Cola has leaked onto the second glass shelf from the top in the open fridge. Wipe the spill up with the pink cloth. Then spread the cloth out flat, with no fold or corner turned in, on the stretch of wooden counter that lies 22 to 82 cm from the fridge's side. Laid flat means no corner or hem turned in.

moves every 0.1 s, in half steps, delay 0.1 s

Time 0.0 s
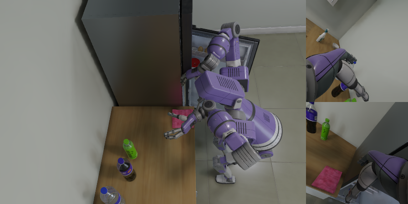C556 R522807484500600500401500515096t515488623i521606624m504606625r487607622e585762546 L485770396403514518518500598096t515512623i521394624m504394625r487393622e567761347

hold
R504500499500498500500t500506501i500494501m500494500r500494500
R508500497500494500500t500511501i500489501m500488500r500488500
R517502496497486499500t500511501i500488501m500488500r500488500
R526504495494478499500t500512500i500488500m500488500r500488500
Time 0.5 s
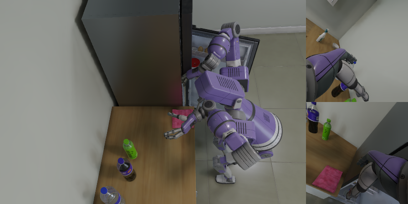C556 R523807484500600500401500512085t515497624i521596626m504597625r488597622e586762547 L485770396403514518518500598096t515512623i521394624m504394625r487393622e567761347

R534506494494472499500t500512500i500489500m500488500r500488500
R541506493493468497500t500512500i500490500m500488500r500488500
R544506490493464497500t500512500i500489500m500488500r500488500
R547506491493462497500t500511500i500489500m500488500r500488500
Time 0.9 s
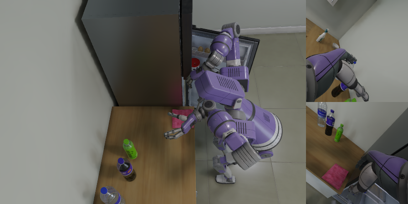C556 R531809482502600496400501491057t515511624i521582626m504582625r488582622e588769553 L485770396403514518518500598096t515512623i521394624m504394625r487393622e567761347

R547506491493462497500t500510500i500488500m500488500r500488500
R547506491492464495500t500509500i500494500m500495500r500495500
R544506490492466495500t500503500i500495500m500495500r500496500
R538504492493470497500t500503500
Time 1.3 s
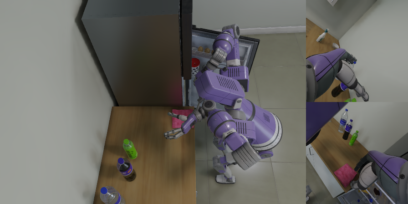C556 R541810480505600492406502465032t515523625i521570626m504570625r488570622e590778560 L485770396403514518518500598096t515512623i521394624m504394625r487393622e567761347

R529504493496476498500t500504499i500496499m500498499
R518502495496484498500t501513497i500492498m500496499
R511502498t500501500i500501500m500501500
Ri500503501m500501501
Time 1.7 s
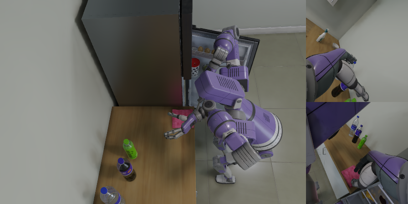C556 R546810479508599489413502451019t516531623i521564624m504566625r488568622e591784563 L485770396403514518518500598096t515512623i521394624m504394625r487393622e567761347

R500500500500498500500i500504501
R500500500
R500500500500500500500
hold
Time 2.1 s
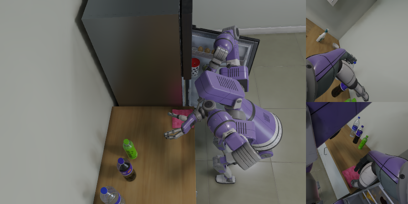C556 R547811479508599489413502450027t515526624i521568626m504568626r488568622e591784563 L485770396403514518518500598096t515512623i521394624m504394625r487393622e567761347

hold
R500496500 L500496500
R500486500e508482497 L502486499e512482504
R502472499e514466496 L503470501e520462508
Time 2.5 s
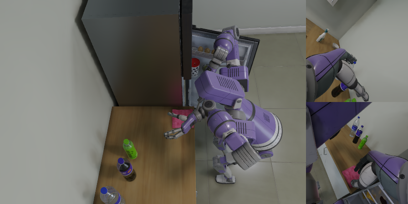C556 R547810479508599490413502451027t515526624i521568626m504568626r488568622e591784563 L485769396403514518518500598096t515512623i521394624m504394625r487393622e567761347

R502460499e517452493 L504456499501500502500e524448511
R503450501501500502500e517448493 L503448501e523446509
R500442500e519444492 L503440501e523446509
R502448499e517446493 L502446499498500501500e519448507
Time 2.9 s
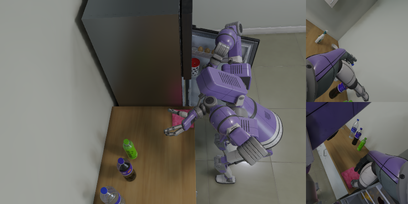C556 R547801479507599490413501451027t515526624i521568626m504568626r488568622e595775562 L486759396403513518518499598096t515512623i521394624m504394625r487393622e572751349

R502454499e516450495 L503454498e514448507
R502456499e514450496 L503456501e513448506
R500456500e514450496 L503456501e513446508
R501458502501500502500e517450496 L502456499501500502500e514446507
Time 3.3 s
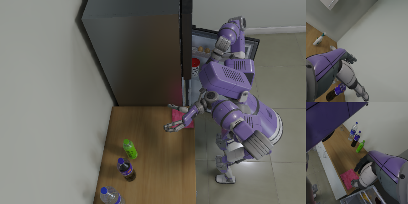C556 R547790479507599490413501451027t515526624i521568626m504568626r488568622e598764561 L486749396402513518518500598096t515512623i521394624m504394625r487393622e575741350

R501458502e518450495 L502456499e513446508
R502456499e518446495 L502456499e513444508
R502458499e517446493 L500460500e511442510
R500460500e520446494 L500460500e512442511
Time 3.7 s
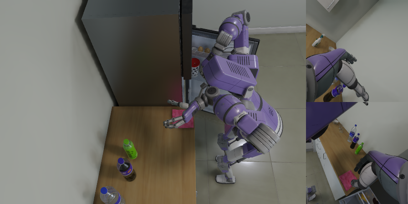C556 R548781479506599490413501451027t515526624i521568626m504568626r488568622e601753559 L487740395402512518518500598096t515512623i521394624m504394625r487393622e578729352

R498460501e521444491 L500458500e513440513
R498462501e521442491 L498464501e510440515
R496472501499500498500e519442490 L494476502501500497500e504440517
R493488500e512456492 L489492502499500496500e498454516
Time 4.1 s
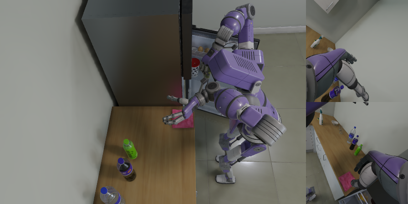C556 R548773479506599490413501450027t515526624i521568626m504568626r488568622e605742558 L487731396402512518518500598096t515512623i521394624m504394625r487393622e581717355

R493500500499500498500 L489504502
L493508500
hold
hold
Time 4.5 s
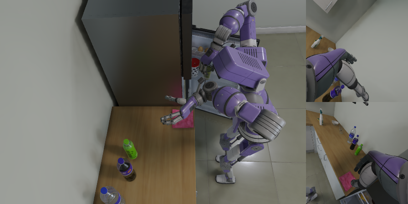C556 R546773479508599490413502450027t515526624i521568626m504568626r488568622e606736557 L484733396403514518518500598096t515512623i521394624m504394625r487393622e579711357

R503496501500500500500 L504496499500500500500
hold
R501500502498504497500
R503502501494508494500
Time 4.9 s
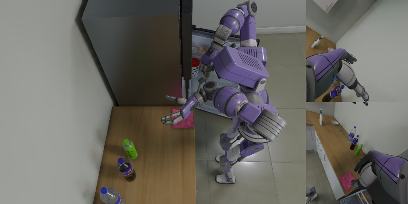C556 R546773479509599490413502451027t515526624i521568626m504568626r488568622e607736557 L485732396403514518518500598096t515512623i521394624m504394625r487393622e580711357

R504504502490514488500e510502501
R506506506485522481500
R507508507479528475500e515508505
R509510506473534470500e518512505
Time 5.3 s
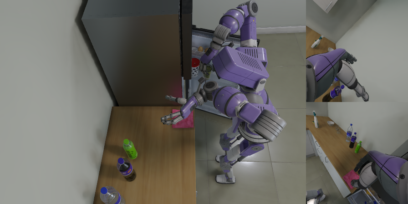C556 R548774479517596480408508461027t515526624i521568626m504568626r488568622e608737557 L485732396403514518518500598096t515512623i521394624m504394625r487393622e580711357

R510512508469540463500e520514506
R510512508467546457500e519516507
R510508508465550454500e522518507
R509508506460552447500e520522508
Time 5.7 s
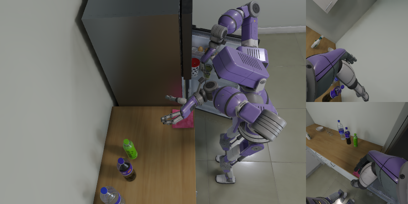C556 R550776480532581451405529486027t515526624i521568626m504568626r488568622e612740559 L485732396403514518518500598096t515512623i521394624m504394625r487393622e580711357

R507508507457554442500e523526509
R504506507455556439500e523528509
R502504506453558433500e523528509
R500502507453556428500
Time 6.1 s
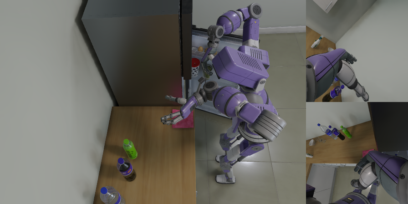C556 R551776480533545417425566506027t515526624i521568626m504568626r488568622e616746561 L485732396403514518518500598096t515512623i521394624m504394625r487393622e580711357

R498504508453552425500
R495504508451550422500e517534511
R495506508453546421500e514536510
R494506509454542418500e511536510
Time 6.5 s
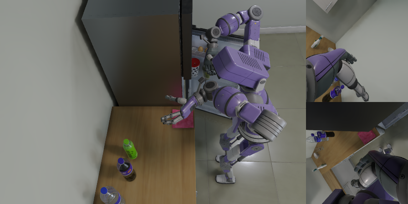C556 R550775481510500401472596497027t515526624i521568626m504568626r488568622e620752563 L485732396403514518518500598096t515512623i521394624m504394625r487393622e580711357

R494510509455536417500e507536507
R493510507458530418500e504538509
R494512506460524421500e503534508
R494510506463520426500e502530506
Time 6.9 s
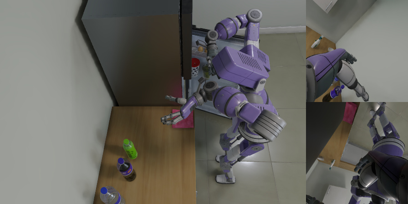C556 R547775483477473407526591467027t515526624i521568626m504568626r488568622e621760565 L485732396403514518518500598096t515512623i521394624m504394625r487393622e580711357

R495512503464516430500e499528506
R497512502468512437500e498526504
R497512502472508442500e495522503
R498510501476504449500e495518503
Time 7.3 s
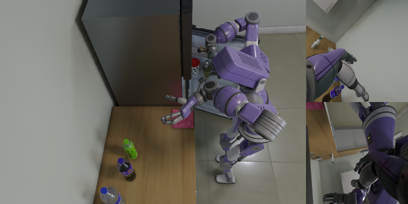C556 R545778484452470418559558444027t515526624i521568626m504568626r488568622e622766566 L485732396403514518518500598096t515512623i521394624m504394625r487393622e580711357

R497508499480502458500e495514503
R497508499484502468500e498514504
R500506500489502476500e501510502
R500502500493500486500
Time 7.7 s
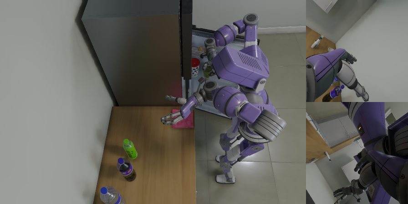C556 R544780484442474423571531436027t515526624i521568626m504568626r488568622e621769567 L485732396403514518518500598096t515512623i521394624m504394625r487393622e580711357

R500504500497500492500
R500500500499500498500
hold
hold
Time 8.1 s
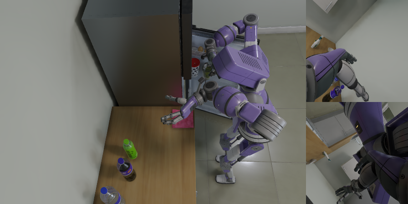C556 R544780484441475423572526436027t515526624i521568626m504568626r488568622e621770567 L485732396403514518518500598096t515512623i521394624m504394625r487393622e580711357

R500500500
R493504497497500499500 L500500500504500499500e495508492
R487510492493502500500 L500500500509502496500e489514483
R478516485484504501500 L497502499517502493500e481522472
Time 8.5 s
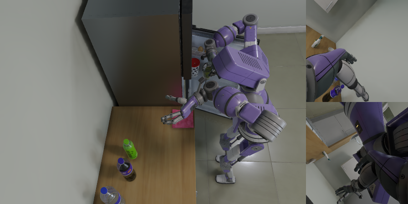C556 R544781484441474424572525435027t515526624i521568626m504568626r488568622e620770567 L485732396403514518518498598096t515512623i521394624m504394625r487393622e580711356

R473522477478504500500 L496500498523504492500e476528463
R465532465475506495500 L494504499528504489500e466540455
R460536454476508489500 L496500498533506488500e465544454
R463542440480508480500 L495504496536506486500
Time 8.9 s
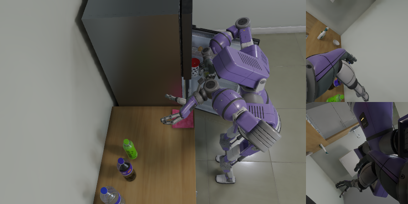C556 R537786478437464431570512430027t515526624i521568626m504568626r488568622e612777569 L484732396404517524520479596096t515512623i521394624m504394625r487393622e575717349

R467540431486506475500 L497500495536506486500
R470544422490504471500 L496506498535506484500
R471544416494504466500 L496504501536506486500e490526478
R472542413496506464500 L494504499534504487500
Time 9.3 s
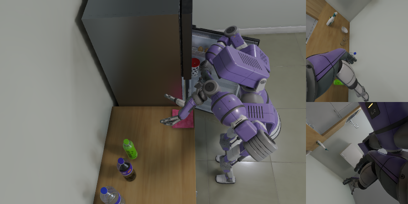C556 R530794464429470437568493427027t515526624i521568626m504568626r488568622e596792568 L484733396407519532520454586096t515512623i521394624m504394625r487393622e572723343

R470544410496506462500 L496504498536506486500e501520483
R470542414496504464500 L498502497536506486500
R470542414495504463500 L498502497536506486500
R470542414495506463500 L496504498536506486500
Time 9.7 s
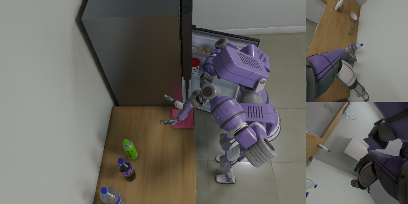C556 R524804445421487440561474425027t515526624i521568626m504568626r488568622e582809561 L483734396410518541518431570096t515512623i521394624m504394625r487393622e571728339

R472542420496506464500 L493506497534506487500
R475542440499508465500 L496504498534506487500
R480542458499510465500 L496504498536504486500
R488540486500512467500 L497504499536504486500
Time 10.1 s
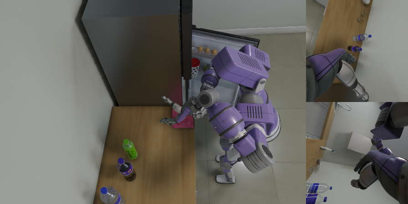C556 R518814431417507444548458423027t515526624i521568626m504568626r488568622e575829545 L482735395414515549512414549096t515512623i521394624m504394625r487393622e570733335

R494542506500514467500 L497504499536506486500
R498542523502516467500 L496504498536506486500
R501540531502518467500e563532480 L496506498534506487500
R500540533502518467500e562530478 L494506499534506487500
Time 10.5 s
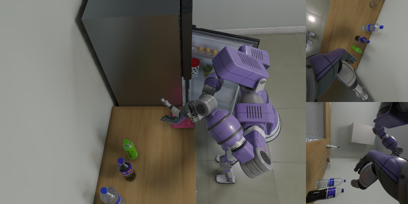C556 R517823433416527453529450419027t515526624i521568626m504568626r488568622e584839538 L482735395417510555505403525096t515512623i521394624m504394625r487393622e569739331

R502542532502518467500 L494506499536506486500
R500544533504518469500 L496506498536506486500
R499542532504518469500 L497504499536506486500
R499540532504516469500 L497504499534504487500
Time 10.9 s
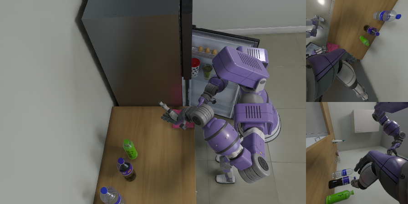C556 R517833440420547464507447415027t515526624i521568626m504568626r488568622e595844534 L481736395420503560495400499096t515512623i521394624m504394625r487393622e568745328

R499540532504516469500 L496506498534504487500
R499542532504518469500 L494506499536506486500
R499542532502518467500 L494506499536506486500
R498540530502518470500 L497506499534506487500
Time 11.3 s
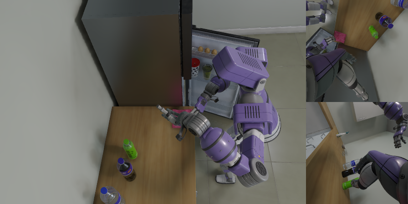C556 R518842447429566475485450414027t515526624i521568626m504568626r488568622e601846532 L480737395422495562485405473096t515512623i521394624m504394625r487393622e567751326

R498542533504518469500 L497506499536506486500
R498544533502518467500 L497506499536506486500
R498544533502516467500 L494506499536506486500
R498542530504516469500 L496506501534506487500
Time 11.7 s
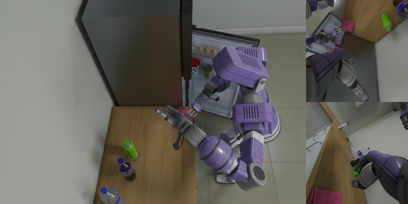C556 R518852454443581484463458417027t515526624i521568626m504568626r488568622e604847530 L480738395424486563475417451096t515512623i521394624m504394625r487393622e566758324

R496542531504516469500 L496506501534506487500
R496542531504518469500 L497506499536504486500
R498544533502518467500 L497506499536504486500
R498542533504516469500 L498506501534506487500
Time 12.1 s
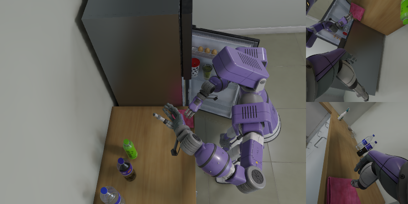C556 R518861461461592492445470422027t515526624i521568626m504568626r488568622e603847529 L479739395424477561466435432096t515512623i521394624m504394625r487393622e566763322

R496542534504516469500e486504490 L497506502534506487500
R495544532504518469500 L496506501536506486500
R496544531502518467500 L497504499536506486500
R497540528503514472500 L498504501531504489500
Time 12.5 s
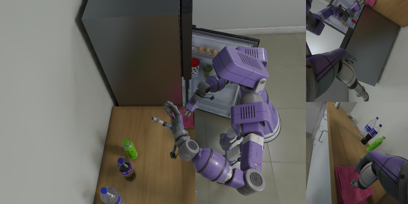C556 R518871468483598498431486429027t515526624i521568626m504568626r488568622e600848527 L478739395424469557457458420096t515512623i521394624m504394625r487393622e567768321

R496534527504512476500 L498504501528504491500
R498524518501508483500 L498504501519504492500
R499516513501506490500 L497504499513502494500
R501508504501504494500
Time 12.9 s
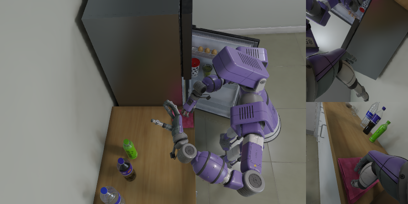C556 R518877473498600500425499434027t515526624i521568626m504568626r488568622e597848526 L477740395423465553453476415096t515512623i521394624m504394625r487393622e567771321

hold
hold
hold
R499500503
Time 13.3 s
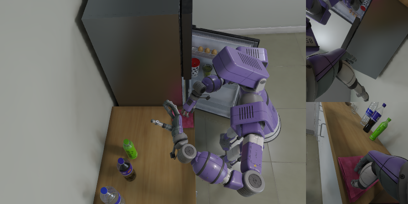C556 R518878473500600500424500435027t515526624i521568626m504568626r488568622e597848526 L477740395423464552453477415096t515512623i521394624m504394625r487393622e567772321

R499504506
R498506508
R498508508
R500506507
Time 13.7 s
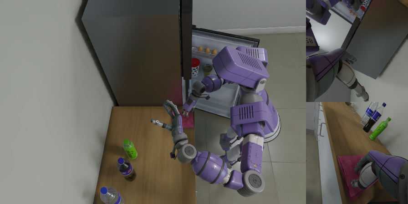C556 R518878474500600500424500435027t515526624i521568626m504568626r488568622e597848527 L477740395423464552453477415096t515512623i521394624m504394625r487393622e567772321

R501508509
R499506510
R498506508
R498506508
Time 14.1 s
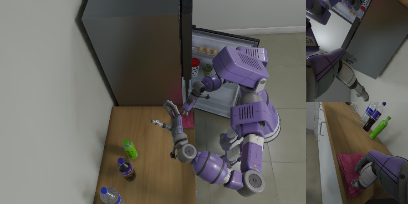C556 R518880476500600500424500435027t515526624i521568626m504568626r488568622e598848528 L477740395423464552453477415096t515512623i521394624m504394625r487393622e567772321

R500508507
R499508510
R498508508
R498506508
